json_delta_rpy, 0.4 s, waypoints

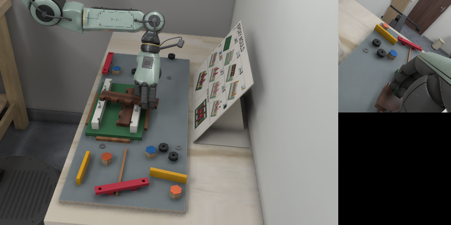R 667 -110 88, 0 0 -100, -15 -99 0, 35, tips 19 29 148, 30 85 150, 8 81 149, -13 48 73. Base. Camera 681 -1146 892, 4 77 -64, 100 0 7

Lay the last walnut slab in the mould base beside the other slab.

{"arm": {"position": {"x": 0.1, "y": 0.1, "z": 2.0}, "grip": 0.18, "thumb": {"thumb_x": 1.0, "thumb_y": 18.1, "thumb_z": -3.9}, "index": {"index_x": -0.6, "index_y": -11.1, "index_z": -2.0}, "middle": {"middle_x": -0.6, "middle_y": -6.3, "middle_z": -1.9}, "ring": {"ring_x": 0.0, "ring_y": 1.8, "ring_z": -4.9}}, "base": {"forward": 0.1, "left": 0.0, "turn_left": 0.0}}
